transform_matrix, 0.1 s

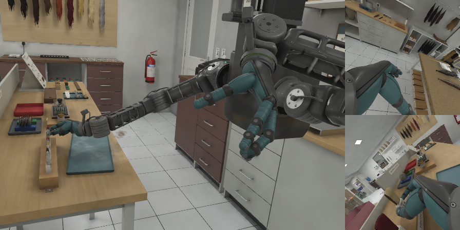R 746 -372 82, 95 1 -30, 1 -100 0, 12, tips 15 28 124, 16 66 125, 6 45 63, -10 43 55. L 453 456 380, 81 1 -59, 25 -91 33, 96, tips 15 12 123, 21 -106 124, 4 -106 125, -13 -107 122. Base. Camera 692 826 512, -36 -89 -28, -93 36 8
right matrix: 0.304 0.013 0.952 0.746 -0.001 -1.000 0.014 -0.372 0.953 -0.005 -0.304 0.082; gripper: 0.012; thumb: 0.015 0.028 0.124; index: 0.016 0.066 0.125; middle: 0.006 0.045 0.063; ring: -0.010 0.043 0.055
left matrix: 0.530 0.251 0.810 0.453 0.414 -0.910 0.011 0.456 0.740 0.329 -0.587 0.380; gripper: 0.096; thumb: 0.015 0.012 0.123; index: 0.021 -0.106 0.124; middle: 0.004 -0.106 0.125; ring: -0.013 -0.107 0.122
base: 0.000 0.000 0.000

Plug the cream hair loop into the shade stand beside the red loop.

right matrix: 0.314 0.013 0.949 0.746 -0.007 -1.000 0.016 -0.370 0.949 -0.012 -0.314 0.081; gripper: 0.000; thumb: 0.017 0.044 0.120; index: 0.018 0.051 0.121
left matrix: 0.530 0.251 0.810 0.453 0.414 -0.910 0.011 0.456 0.740 0.329 -0.586 0.380
